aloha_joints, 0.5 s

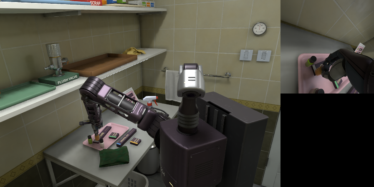R joints 127 24 126 106 -21 -2 -107, 292 -584 927, 0 -1 -100, -12 -99 1, 15, tips 12 26 104, 20 53 105, 5 54 105, -8 34 48, -18 34 43. Torso joints 642. Base. Camera 368 444 1564, -32 -87 -37, -93 36 -4
[2.218, 0.426, 2.207, 1.841, -0.368, -0.033, -1.862, 0.19, 0.012, 0.026, 0.104, 0.020, 0.053, 0.105, 0.005, 0.054, 0.105, -0.008, 0.034, 0.048, -0.018, 0.034, 0.043, 0.642, 0.000, 0.000, 0.000]

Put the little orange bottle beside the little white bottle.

[2.124, 0.383, 2.262, 1.854, -0.327, -0.065, -1.808, 0.00, 0.013, 0.036, 0.101, 0.019, 0.047, 0.103, 0.005, 0.050, 0.103, -0.008, 0.034, 0.047, -0.018, 0.035, 0.043, 0.642, 0.000, 0.000, 0.000]
